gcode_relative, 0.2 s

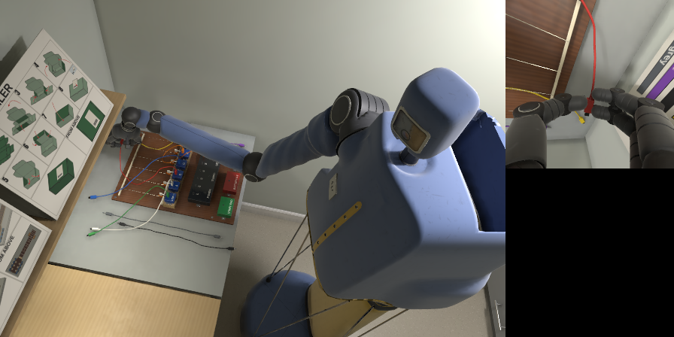R 859 -596 81, 30 -19 -93, 95 13 28, 5, tips 0 -15 158, 15 12 160, -15 14 160. Base. Camera 511 478 1557, -13 -54 -83, -99 5 12

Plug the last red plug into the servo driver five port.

G91 G1 X-19.3 Y3.6 Z26.8 A-2.8 B-10.6 C-4.9 S0.0
